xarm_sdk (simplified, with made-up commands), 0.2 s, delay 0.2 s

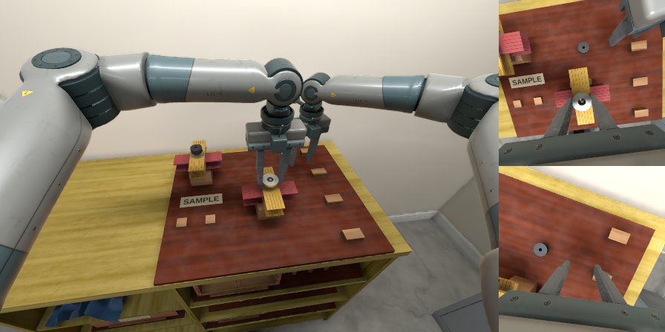R 669 -268 76, 0 0 -100, 18 -98 0, 60. L 518 -120 156, 0 0 -100, 0 -100 0, 45. Base. Camera 139 -13 557, 73 -10 -67, -13 -99 0
right.set_servo_cartesian([669.5, -268.0, 76.4, -179.9, 0.1, 10.4])
right.set_gripper_position(401)
left.set_servo_cartesian([518.3, -120.5, 155.9, -179.8, -0.3, 0.0])
left.set_gripper_position(302)
base.move(0.0, 0.0, 0.0)

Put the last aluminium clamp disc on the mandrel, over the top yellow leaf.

right.set_servo_cartesian([669.4, -268.0, 76.3, -179.8, 0.1, 10.4])
left.set_servo_cartesian([518.7, -120.6, 137.4, -179.9, -0.3, 0.0])
left.set_gripper_position(276)
base.move(0.1, 0.1, 0.0)
